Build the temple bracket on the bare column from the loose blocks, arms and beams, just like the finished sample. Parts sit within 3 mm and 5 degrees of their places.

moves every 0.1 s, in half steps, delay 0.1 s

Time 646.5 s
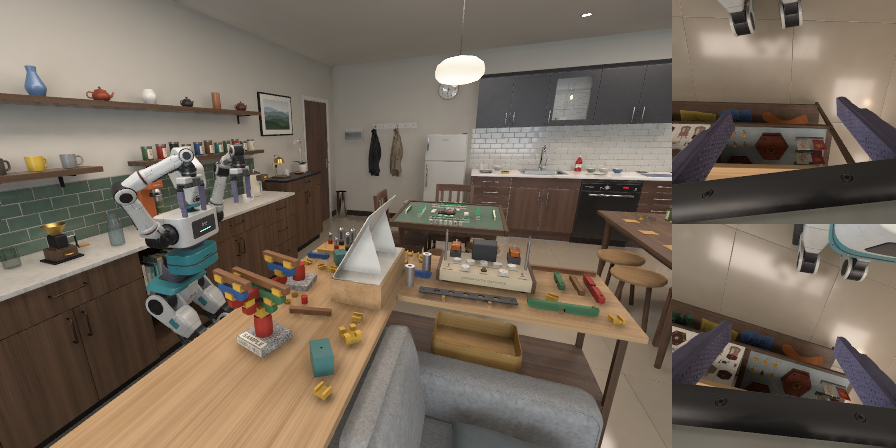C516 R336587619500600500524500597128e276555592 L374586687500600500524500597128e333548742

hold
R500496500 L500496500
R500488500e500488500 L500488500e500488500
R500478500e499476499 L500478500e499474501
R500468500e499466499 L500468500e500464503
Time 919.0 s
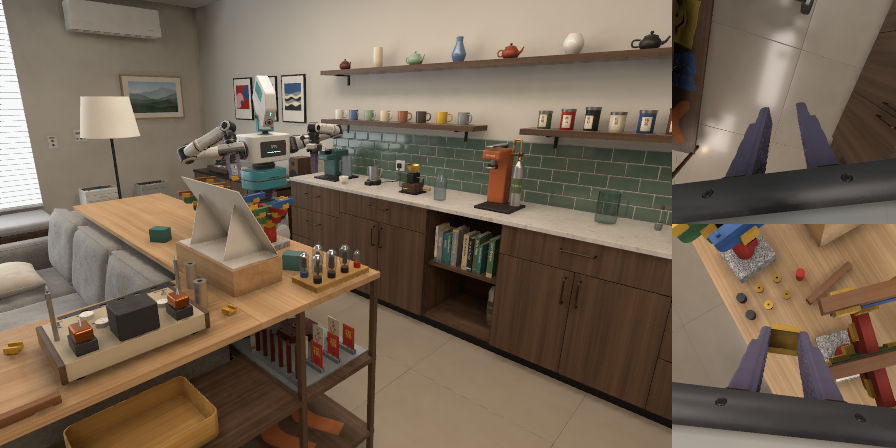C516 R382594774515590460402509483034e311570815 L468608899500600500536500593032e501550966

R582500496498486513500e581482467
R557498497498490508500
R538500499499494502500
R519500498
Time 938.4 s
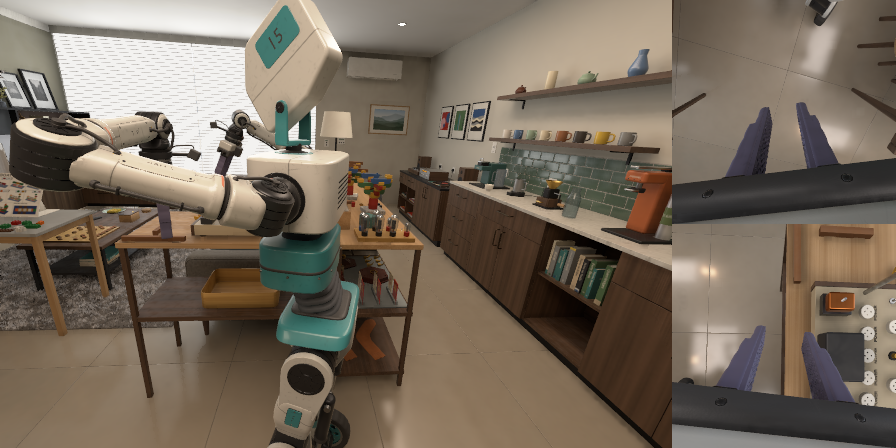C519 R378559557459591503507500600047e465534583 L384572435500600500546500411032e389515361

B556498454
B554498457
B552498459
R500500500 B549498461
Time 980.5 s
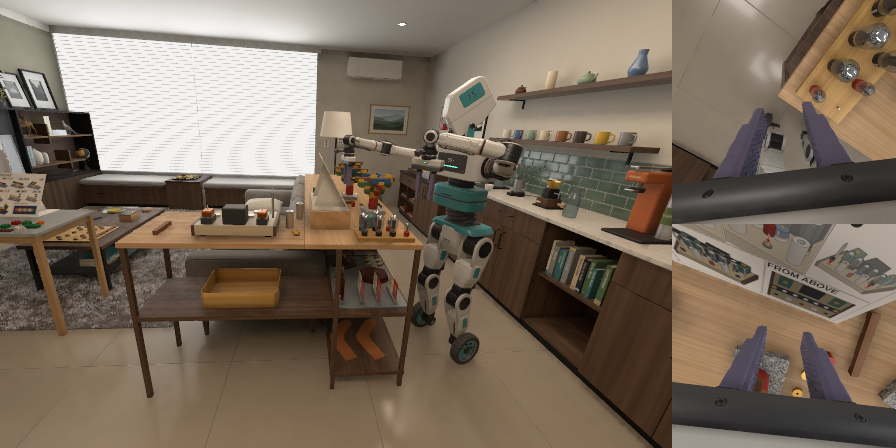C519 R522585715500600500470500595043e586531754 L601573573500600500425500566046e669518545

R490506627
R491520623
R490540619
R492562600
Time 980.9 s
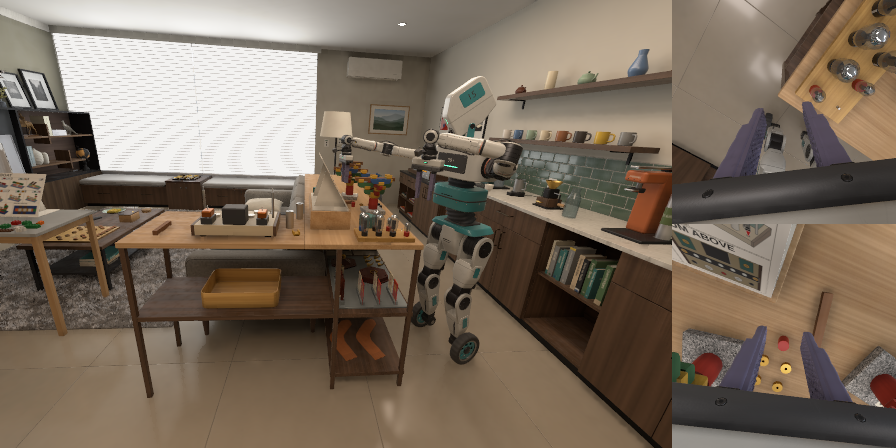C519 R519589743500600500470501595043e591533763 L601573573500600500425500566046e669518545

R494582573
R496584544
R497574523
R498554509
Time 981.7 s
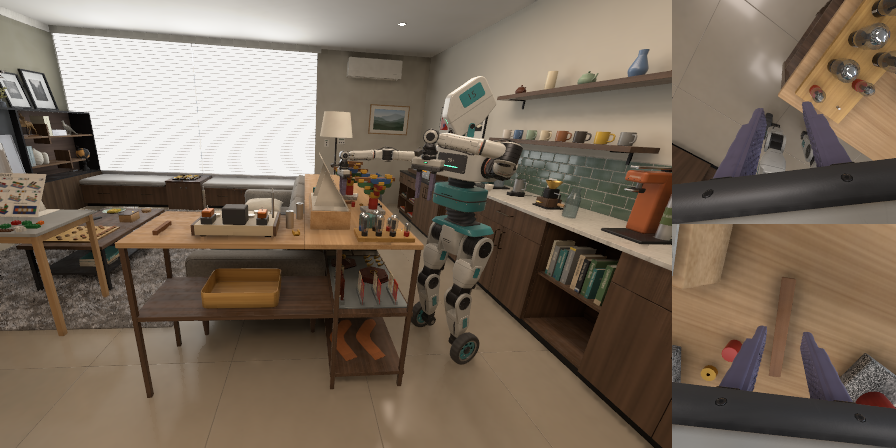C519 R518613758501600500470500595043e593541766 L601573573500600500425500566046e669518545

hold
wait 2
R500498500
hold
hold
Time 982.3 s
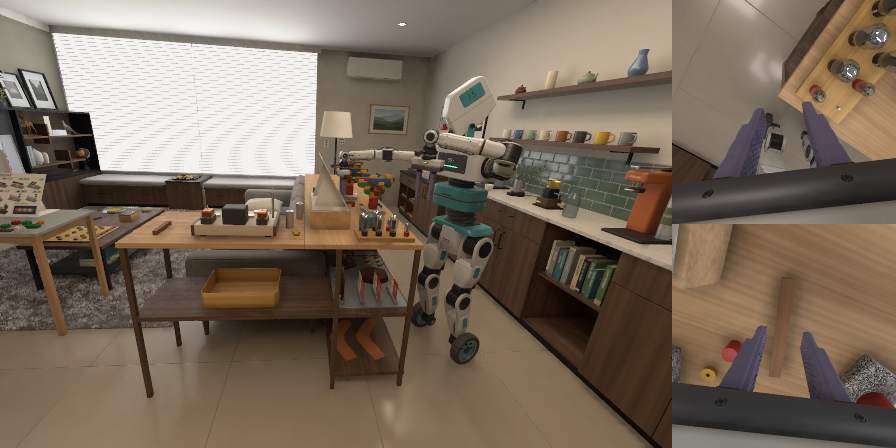C519 R518612758500600500470500595043e593541766 L601573573500600500425500566046e669518545

hold
R504508501
R506520501
R511538502
R515552501
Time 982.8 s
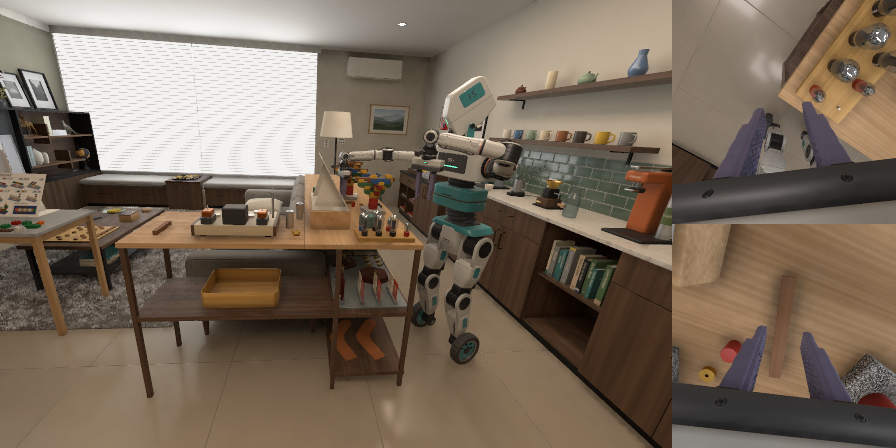C519 R519616758500600500470500595043e594543767 L601573573500600500425500566046e669518545

R511552502
R504544501
R502530500e500504498
R502516500e502498500
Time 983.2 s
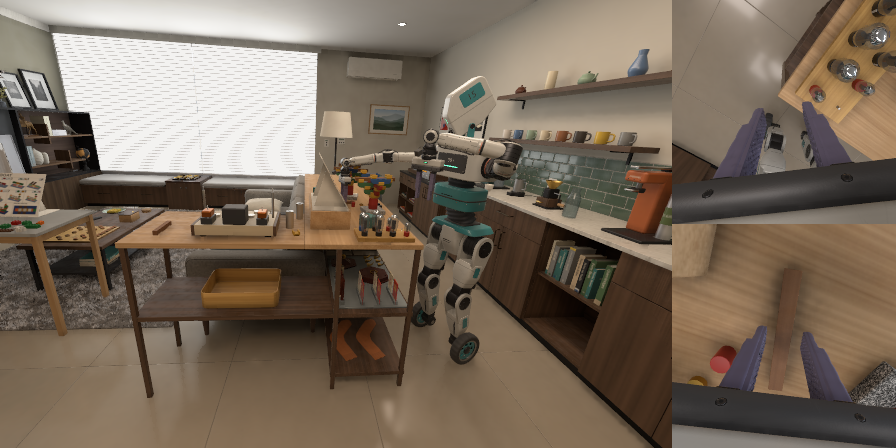C519 R521625759500600500470500595043e594545768 L601573573500600500425500566046e669518545

R500506500
hold
hold
R500500500500500502465
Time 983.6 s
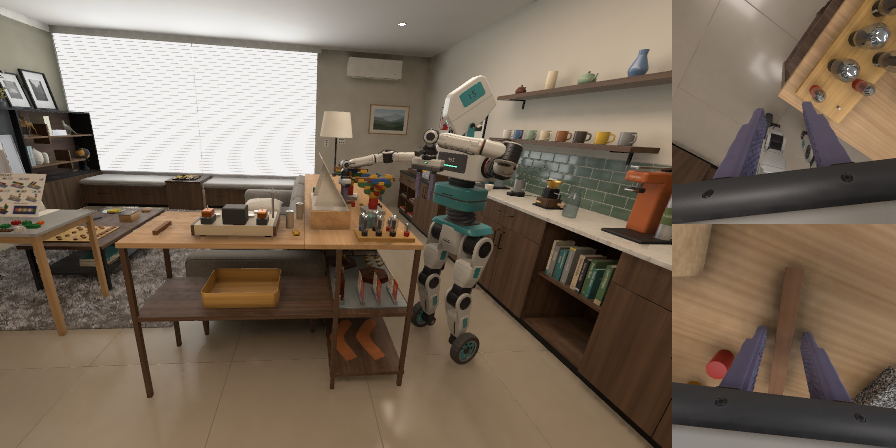C519 R521628759500600500470500595043e594545767 L601573573500600500425500566046e669518545

hold
hold
hold
hold
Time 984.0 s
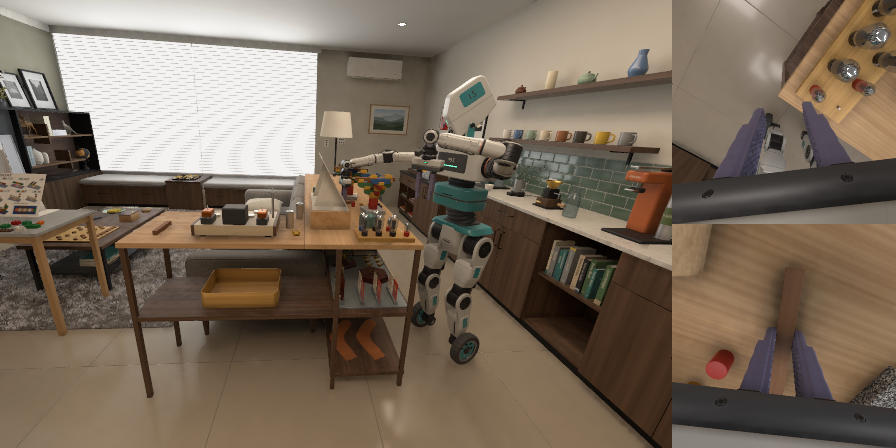C519 R521628759500600500470500595019e595545768 L601573573500600500425500566046e669518545

hold
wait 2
R500484500
R498464500
R497438503507500505500
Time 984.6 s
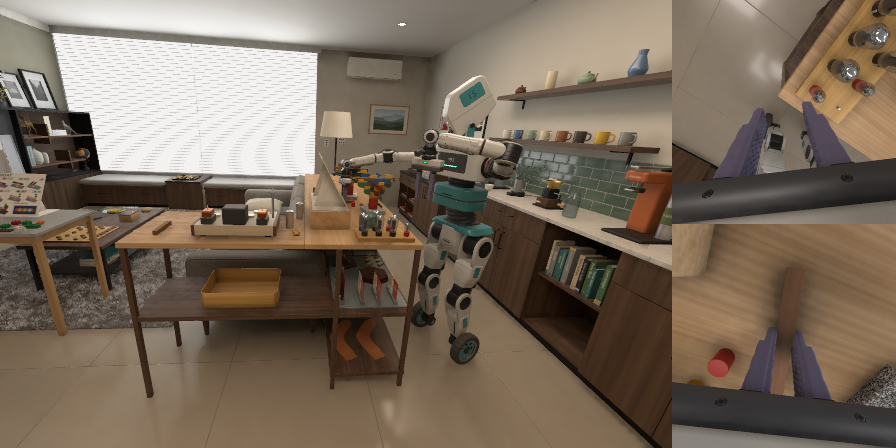C519 R521624759499600500470499595019e595544768 L601573573500600500425500566046e669518545

R493414504515500511500
R489392505522502517500
R485378506525502521500
R482370504523502519500
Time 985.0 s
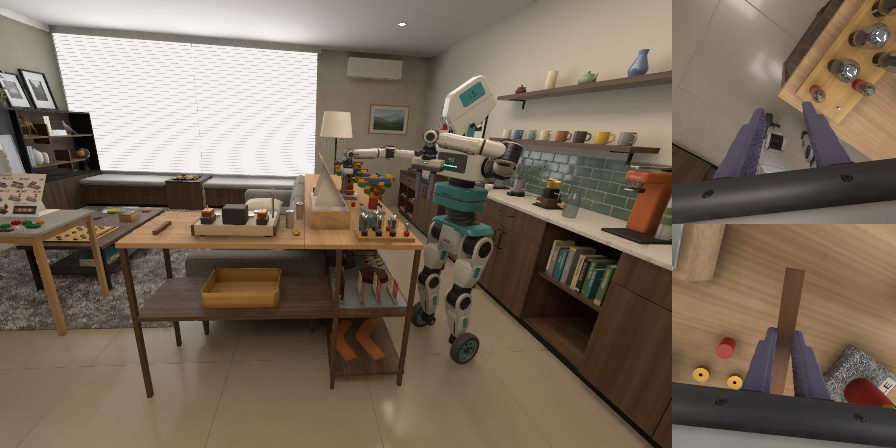C519 R518601760486598516472481594019e599537773 L601573573500600500425500566046e669518545

R486370503513502513500
R488372494495502507500
R493376485480500501500e489458480
R504378470475500498500
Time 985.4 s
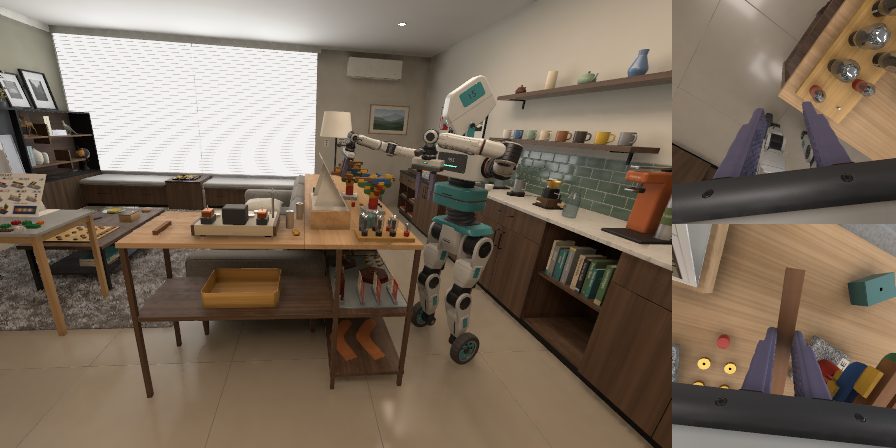C519 R516572759480597514474481595019e598530771 L601573573500600500425500566046e669518545

R516382455475500498500
R535404430475500498500
R551428410474500496500
R565454397472500496500
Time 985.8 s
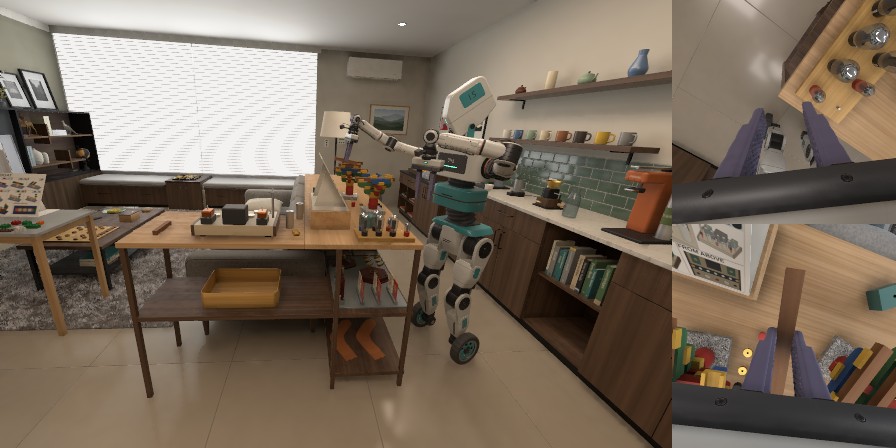C519 R523550744482598494474501597019e596523768 L601573573500600500425500566046e669518545

R573478389470500496500
R577494390470500496500
R579502390474500494500e517514523
R584508393484500491500e511506514
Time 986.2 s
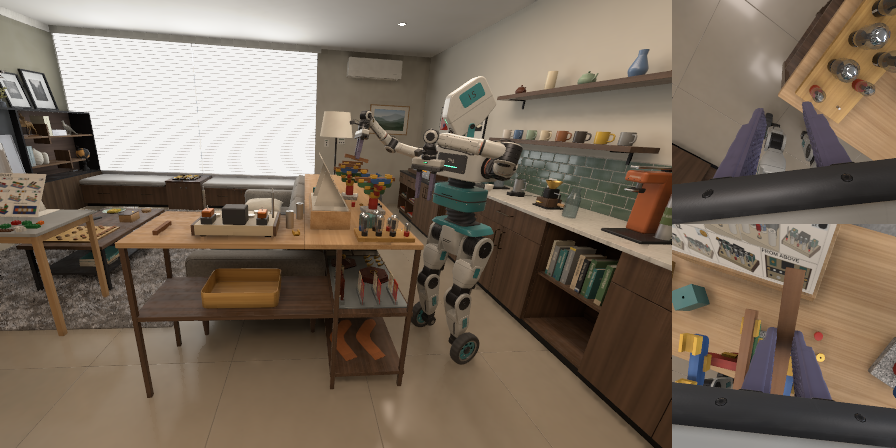C519 R540547720484595475475520595019e600526773 L601573573500600500425500566046e669518545

R587514398497500488500e494494493
R589522406515500484500
R589526414529500483500
R583528424533502484500e462454433
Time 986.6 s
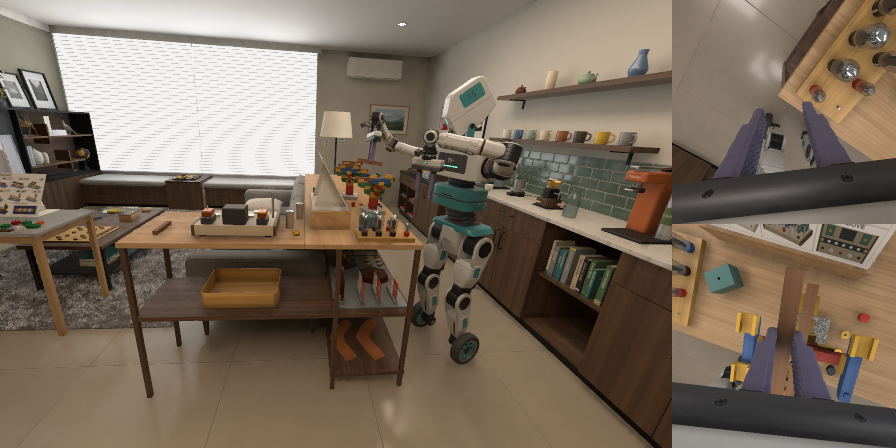C519 R560551699493599485477513596019e595523766 L601573573500600500425500566046e669518545

R570528437529502485500e476444438
R548532458516500490500e487466462
R528536477505500497500
R510526491
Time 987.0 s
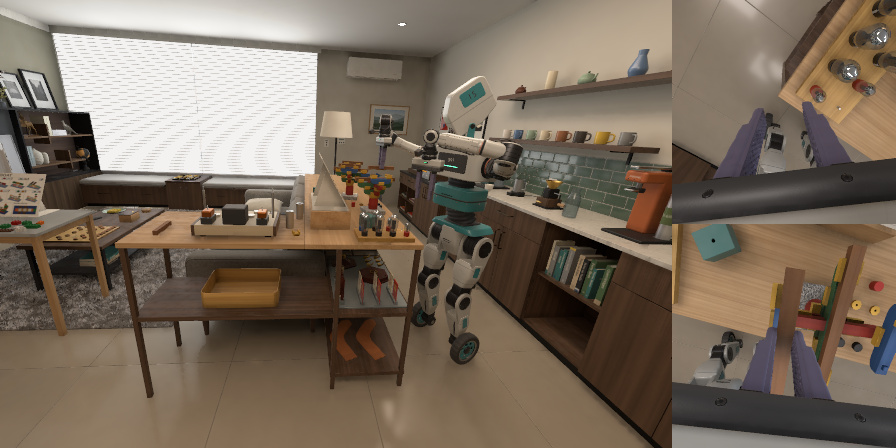C519 R571558689499600500478500598019e592515757 L601573573500600500425500566046e669518545

R502512498
R500504498
hold
hold
R500510498502500500500
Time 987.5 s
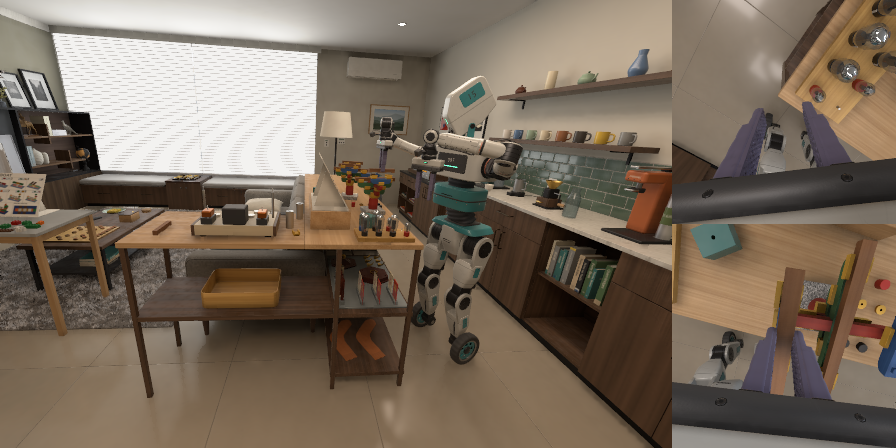C519 R571559689499600500478500598019e592516757 L601573573500600500425500566046e669518545

R502520498
R502520498
R500514500
R500512502
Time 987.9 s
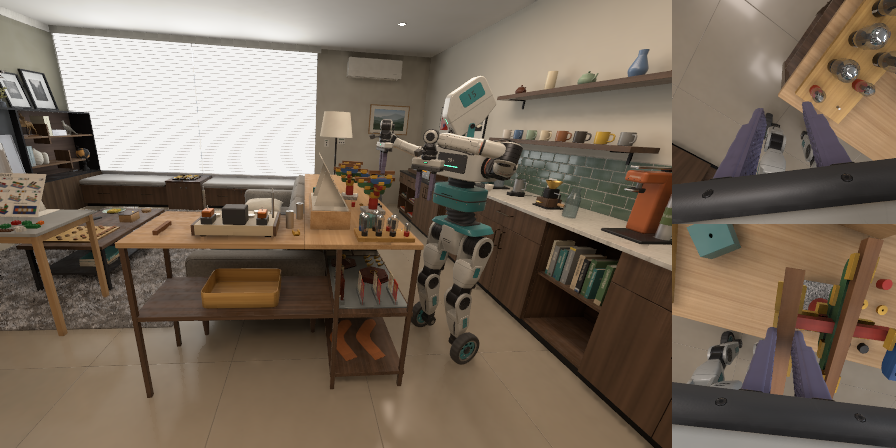C519 R571563688499600500478499598019e591517757 L601573573500600500425500566046e669518545

R500512500
R500510500
R500510500
hold
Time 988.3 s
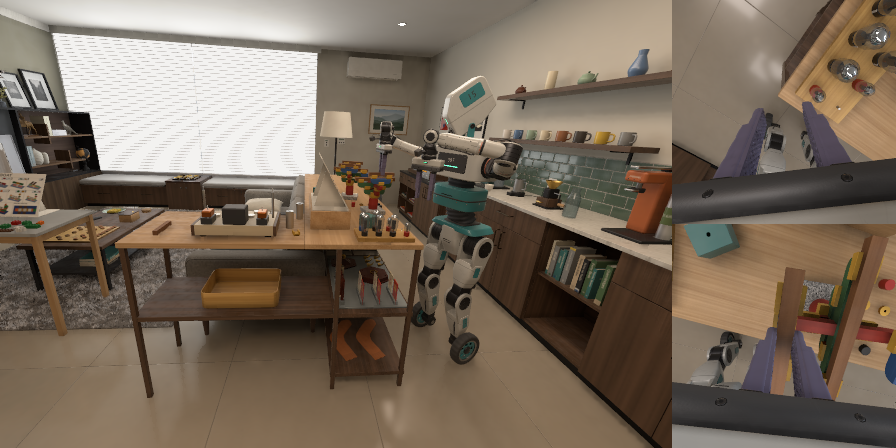C519 R572565688499600500478499598019e591518758 L601573573500600500425500566046e669518545

hold
hold
R500500500500502500513
hold
hold
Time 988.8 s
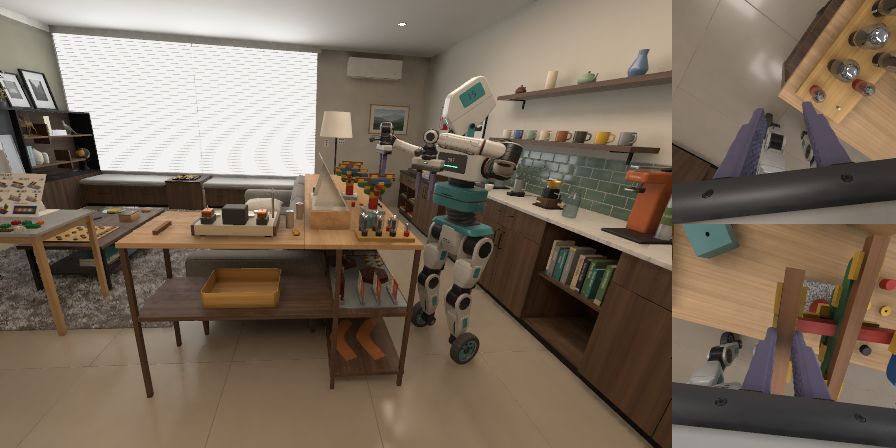C519 R572566688499600500479500598019e591518758 L601573573500600500425500566046e669518545

hold
R500492500 L500500500498506502500
R500480500 L498500498493518506500
R503464495 L495498497489534513500
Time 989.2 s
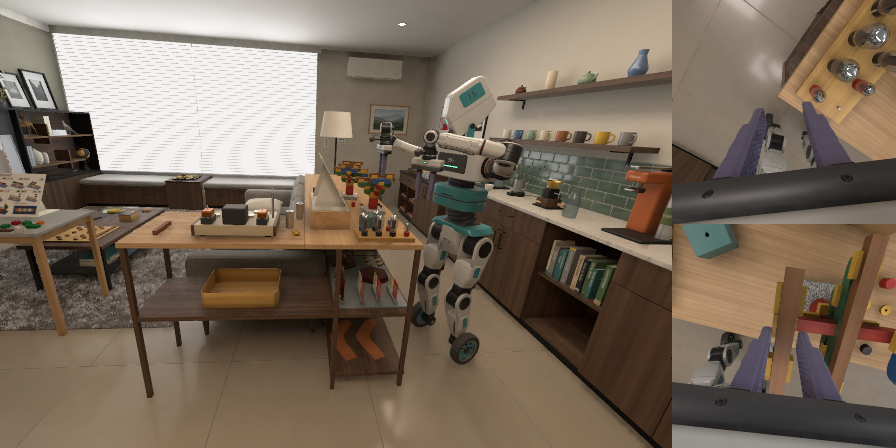C519 R571565688499600500479500598032e591518758 L601573573499600499428500569046e670518545

R511446487e502468483 L495498497486550520500
R529458465e504454474 L493498495485560524500
R551496437e495462460 L491498498486568530500
R563530424500502498500e485480450 L490498500490566529500
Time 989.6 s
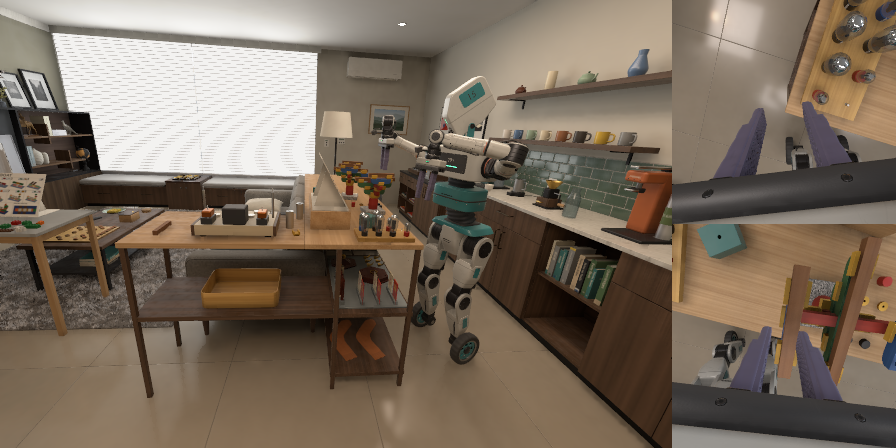C519 R576556683499600500479500598032e591510751 L599572573481598492461500592046e678520540

R564548422500502498500e482490447 L490500502495556524500
R558564431 L493498504498542519500
R548578442500502500500 L497498503499528515500
R535580457 L498498502500518508500
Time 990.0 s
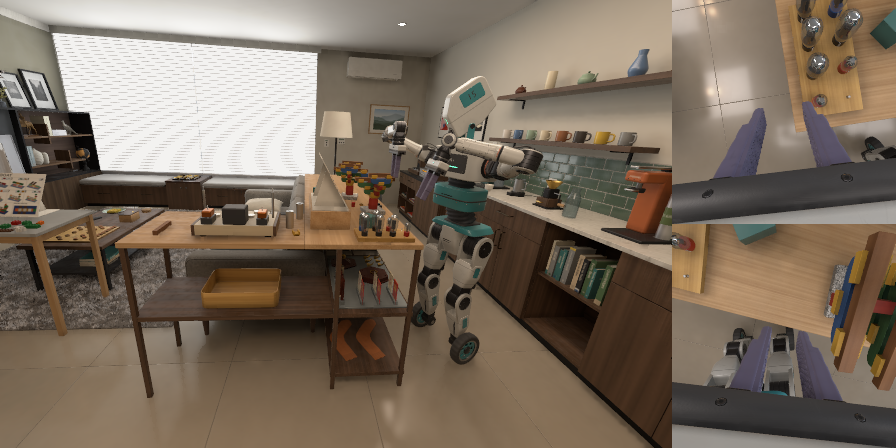C519 R590568667500600501480499598032e586509739 L598572573462592499499500600046e688525536

R523574474498502498500 L498500502501508504500
R511562487e485532489
R503544495e489528496
R502526498
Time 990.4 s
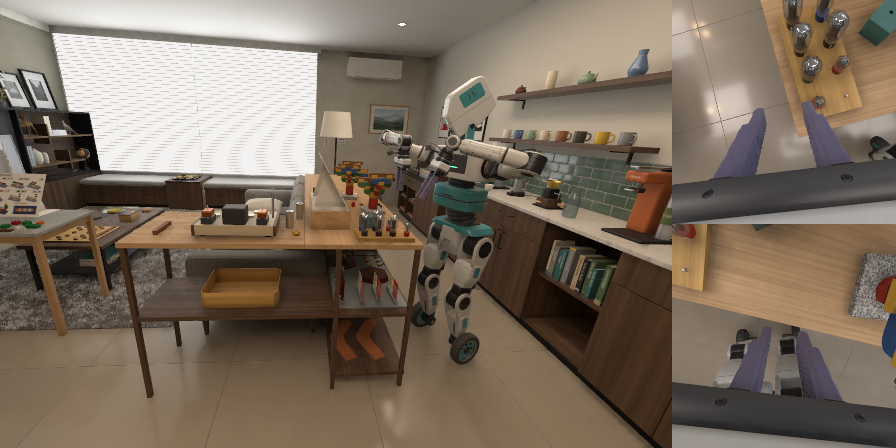C519 R594583661500600501481499598032e583515735 L597572574459591502505500600046e689525536

hold
hold
hold
R498500500 B496500504
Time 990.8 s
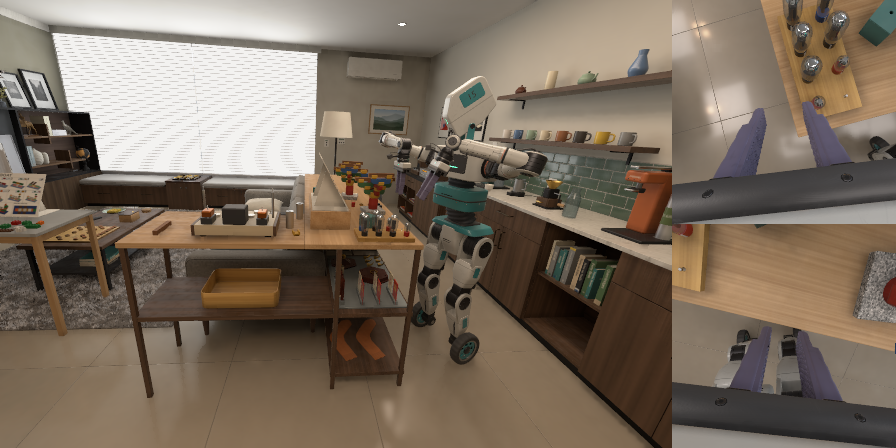C519 R594586661500600500481500598032e583516735 L597572574459591502504500600046e689525536

B486500516
B473499533
R506496499 L508496498 B461498549
R506496499 B452498559
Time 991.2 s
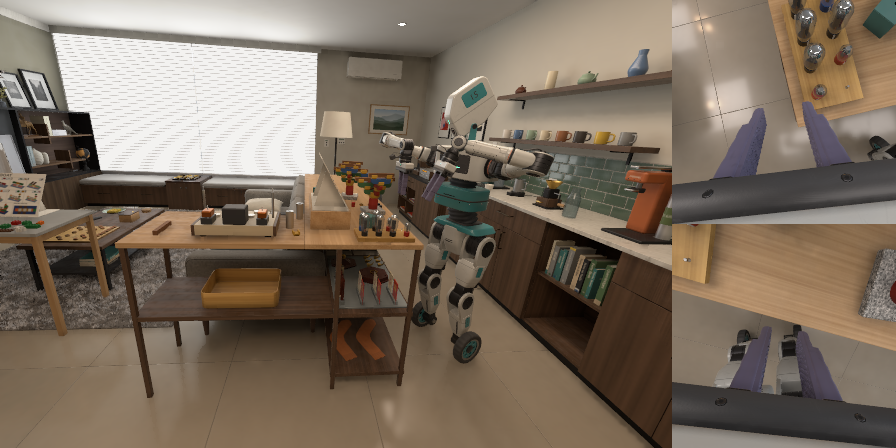C519 R602586658501600500475500597032e587516730 L611572571460591499497500600046e711525541

B448497563
L502498502 B449497563
B455497557
B464498546
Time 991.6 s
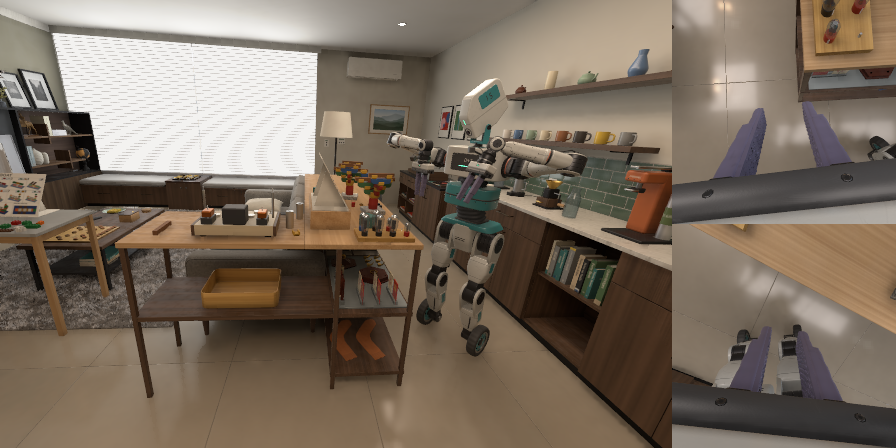C519 R623585653500600501458499591032e595516722 L648572568460591492480500598046e746525554

L494502499 B475499531
B489500515
R496502501 L494504499 B502500507
B513500512
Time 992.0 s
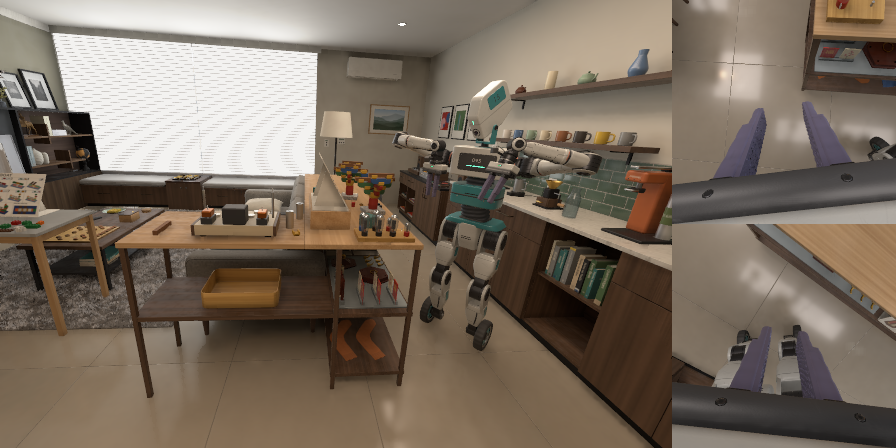C519 R636585651500600500449500586032e600516716 L669571570461591487470500595046e768525565

B521501523
L501500496 B529501534
R501500496 L503500497 B536501544
B543502553
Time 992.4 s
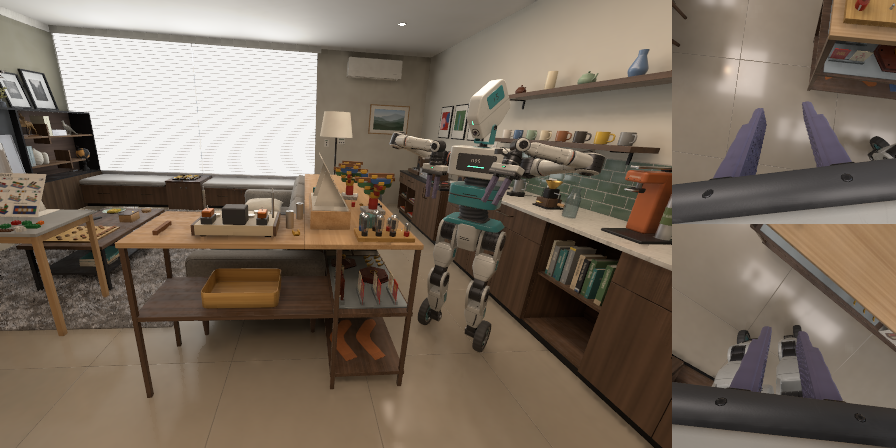C519 R633585640500600500444500583032e593516703 L671572560462591485464500593046e770525562

L500502498 B549503560
B554504566
B558504571
B561504575
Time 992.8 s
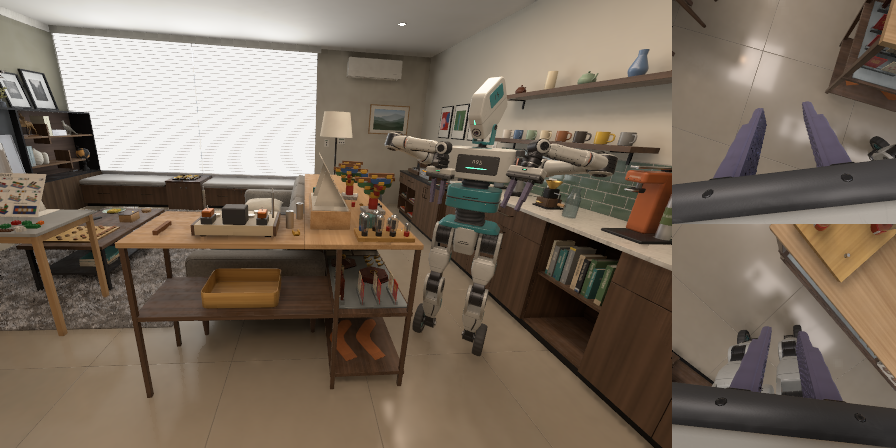C519 R630585602500600500428500569032e577516649 L684572533466591477445500584046e782525555

L502500500 B562504577
R502500500 L502500500500498500500 B563505576
B562505575
R502500500 B559504573
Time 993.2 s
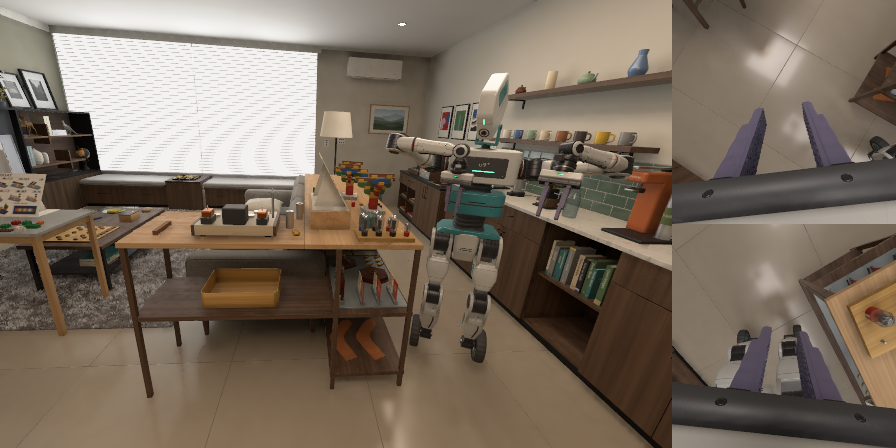C519 R637586560500600501413500550032e573516593 L706572506472591470426500568046e796525550

B556503568
B552503562
B546503556
L500500500 B539502548
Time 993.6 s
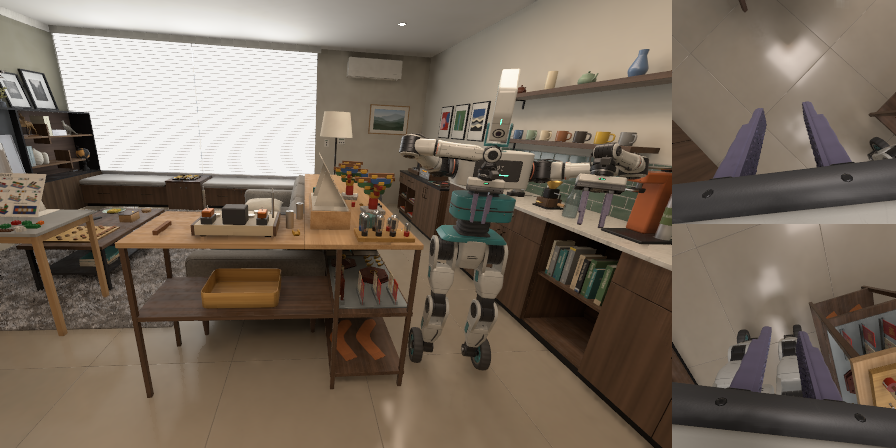C519 R650586526500600501405500531032e581516547 L729572487479591465414500551046e807525549

B531501538
B523501528
R497500503 B514500518
L498498502500502500500 B506500508
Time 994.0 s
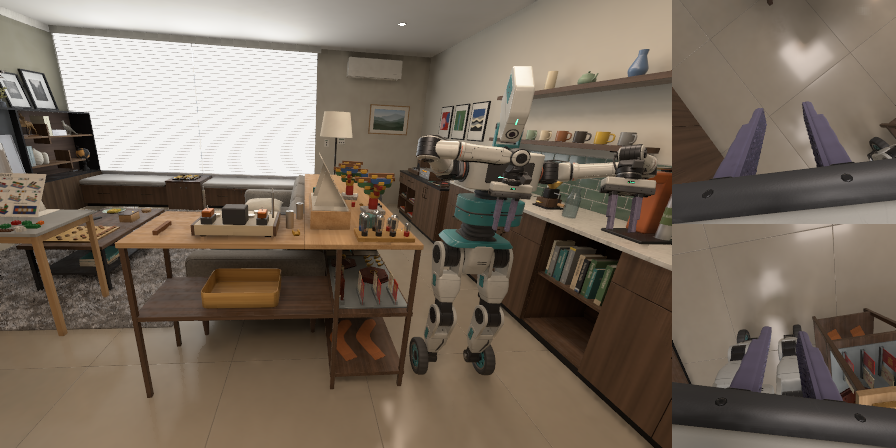C519 R660586509500600501402499520032e588516527 L743572479483591463409500541046e813525550

L497498503 B503500500
B506500494
L500502498 B511500490
B516499487
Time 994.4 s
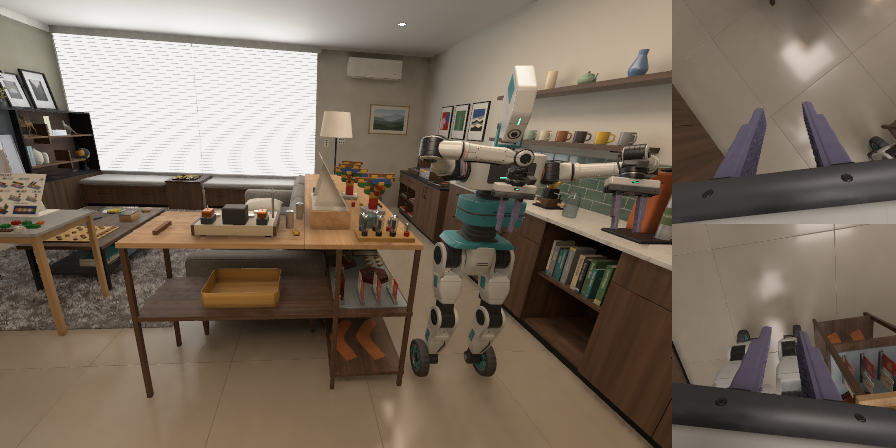C519 R660586508500600500402500521032e587516525 L742572477482591463409500543046e812525545

B521499484
B526500480
R498500498 L500500498 B530500476
R500500498 B534499472
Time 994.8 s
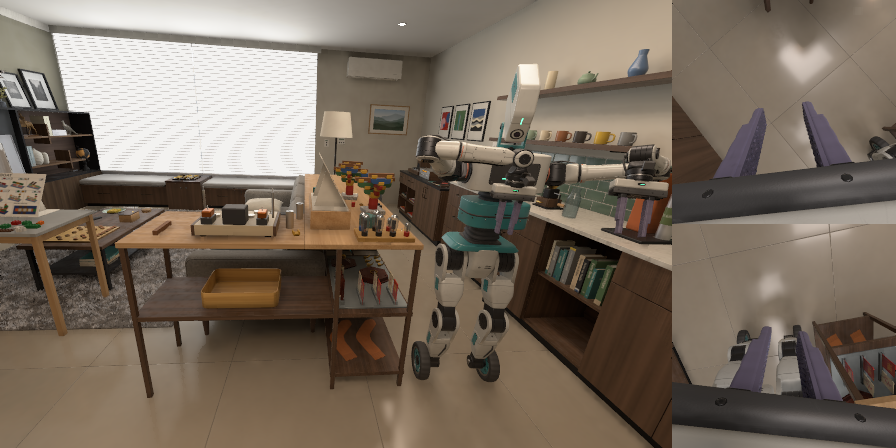C519 R654586499500600500403500526032e582516521 L735572464481591464412500548046e808525526

L498500498 B538499469
B542499466
B546498462
B550498459
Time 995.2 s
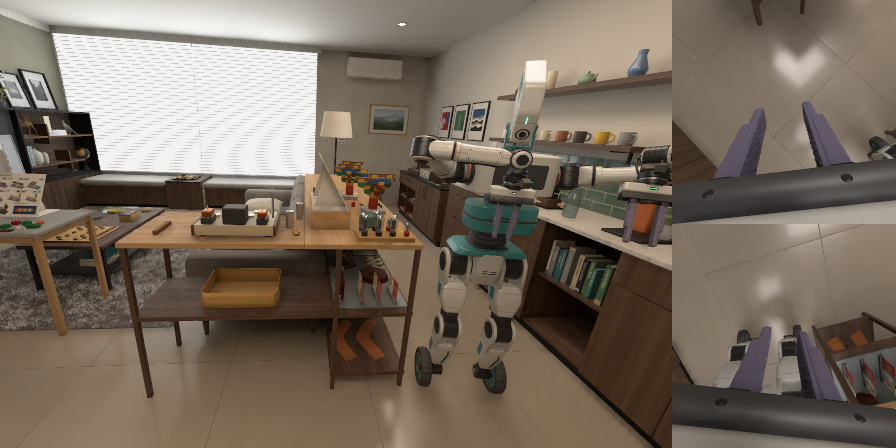C519 R644585486500600500407500536032e574516514 L720572442477591466417500556046e799525495

B553498457
B556498455
B559497452
R498500500 B562497449
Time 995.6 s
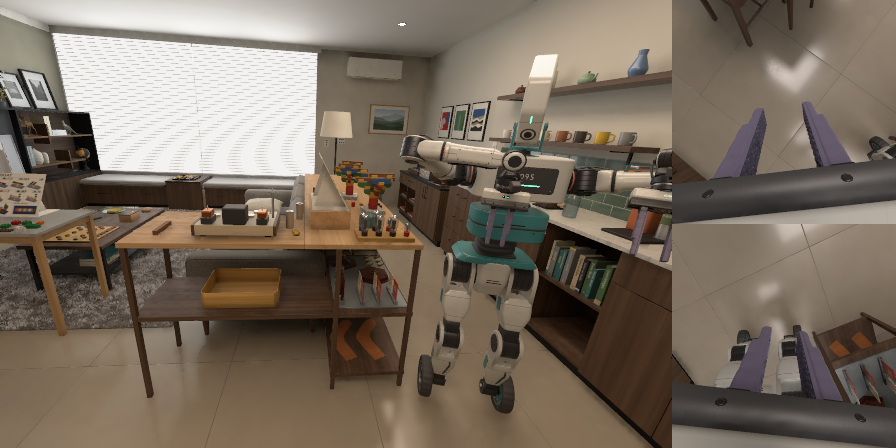C519 R628585469500600500412500548032e562516506 L697572415473591470426500567046e782525456

B564497447
B566497446
L498500500 B568496445
B569496443
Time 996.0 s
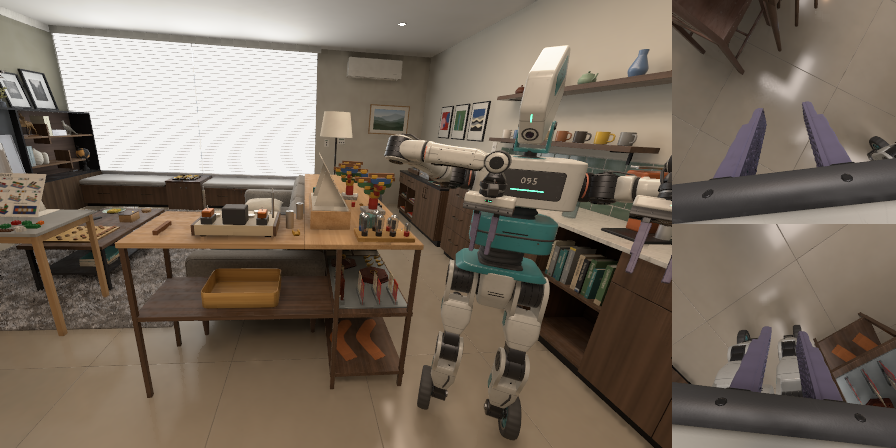C519 R605585452500600500422500562032e546516500 L665572387468591475438500578046e755525413

B570496442
B571496441
B572496441
B573496441
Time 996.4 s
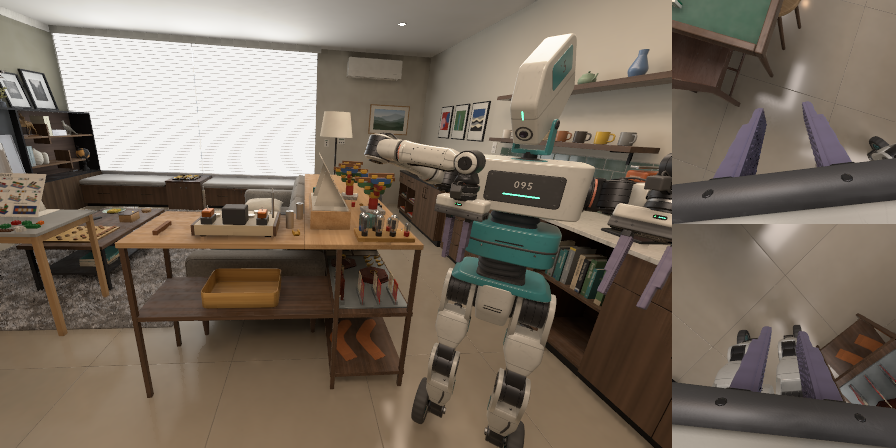C519 R578585438500600500434500575032e528516496 L625572363464591481453500588046e717525372

B573496441
B572496441
B571496441
B570496442
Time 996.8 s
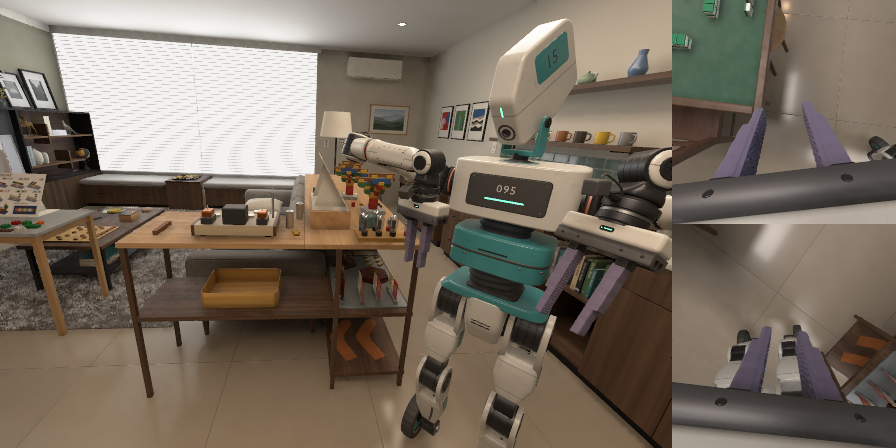C519 R547586428500600500449500586032e509516495 L580572347461591488470500596046e672525338

B569497443
B568497444
B566497446
B564497448
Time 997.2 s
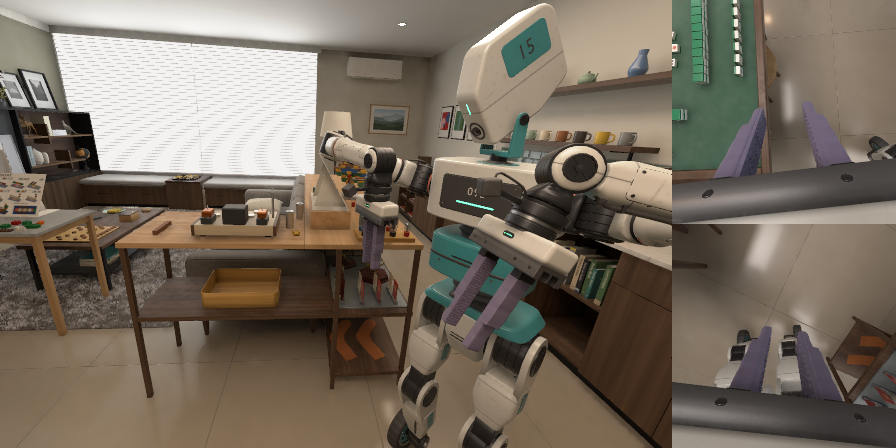C519 R517585425500600500465500594032e492516497 L535572339460591495488500599046e625525314

B562497450
B559497452
B555498454
B552498457
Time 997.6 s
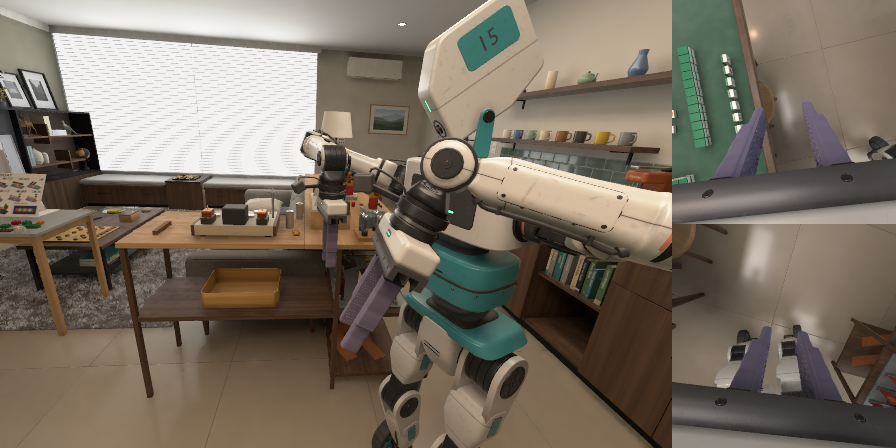C519 R491586426500600500480500598032e478516501 L495572339459591501503500600046e582525301

L502498500 B549498460
B546498463
B542499466
B538499469
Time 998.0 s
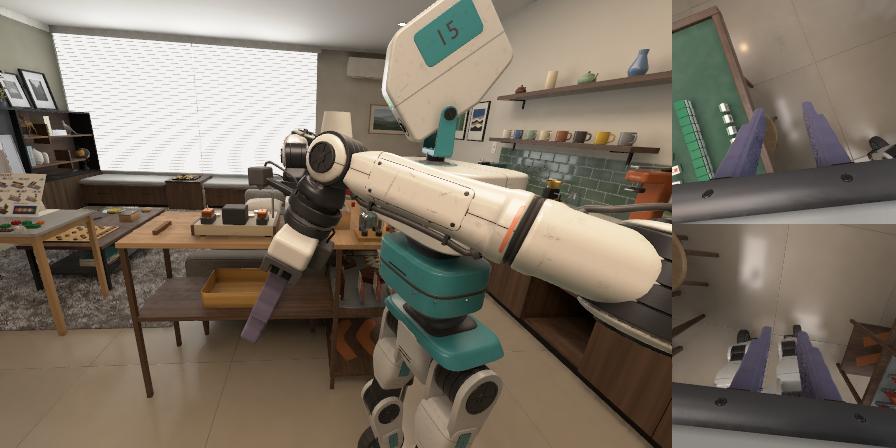C519 R470586431500600500492500600032e467516506 L464572343460591506515500599046e546525295

R502500500 B533499472
L502500500 B529499476
B525500480
B520500483
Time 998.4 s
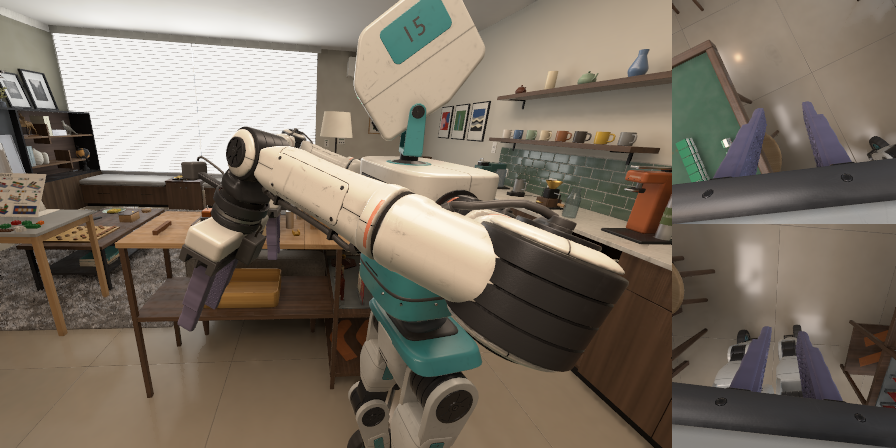C519 R457586435500600500501500600032e460516510 L443572348460591510524500597046e523525293

R502500498 B515500487
B511500491
B506500495
L502500500 B503500497
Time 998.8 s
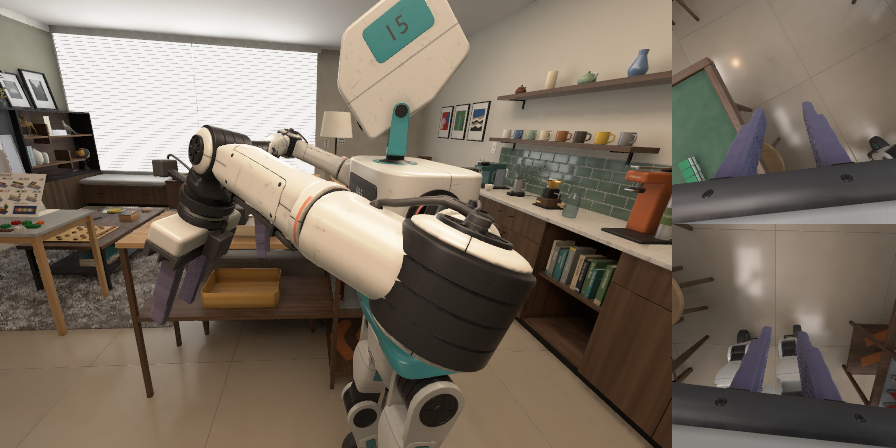C519 R451586437500600500504500600032e458516511 L434572351461591511527500596046e514525293

B505500494
B511500486
B519500477
B526499469
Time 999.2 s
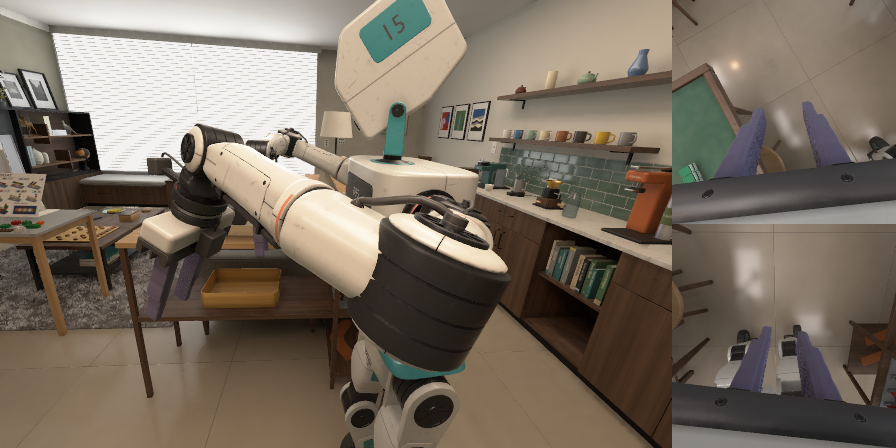C519 R449585439500600500508500600032e457516514 L429572354461591512530500595046e505525293

R497500503 B532499461
R498500502 L498500502 B537498454
B543498448
B548498442
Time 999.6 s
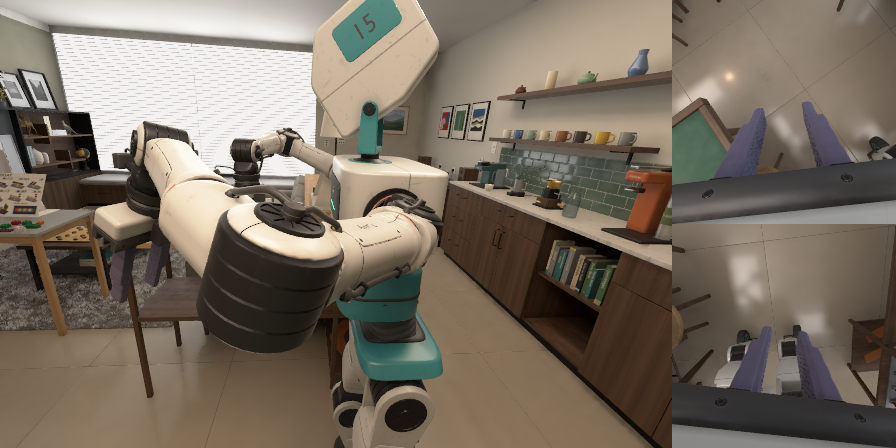C519 R437585450500600500520500598032e454516524 L406572368463591517542500591046e471525299

L496500501 B552497436
B555496431
R501500504 B558496427
B561496424
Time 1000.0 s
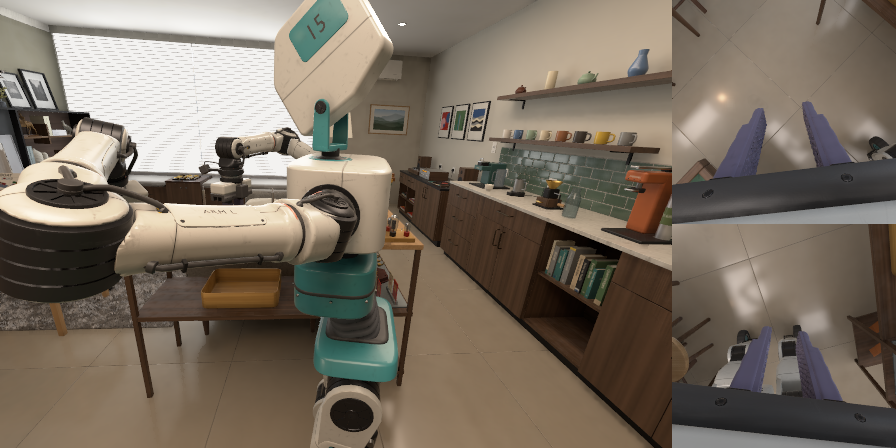C519 R421586470500600500540500592032e453516540 L374572396467591525560500580046e421525316

B563495422
B564495421
L501500504 B564495420
B564495420
